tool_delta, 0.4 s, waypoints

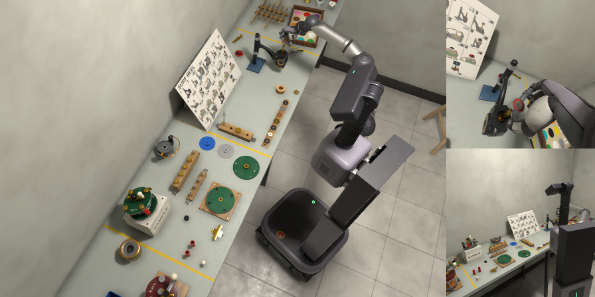R 306 1292 1348, -18 98 -12, -56 0 83, 12, tips 15 22 91, 14 55 92, 5 37 53, -8 36 47. Base. Camera 1515, 0 87 50, 100 0 0

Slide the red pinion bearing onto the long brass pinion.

R498501501500500499488t500503498i501495498m500500500r500500500 B500500500
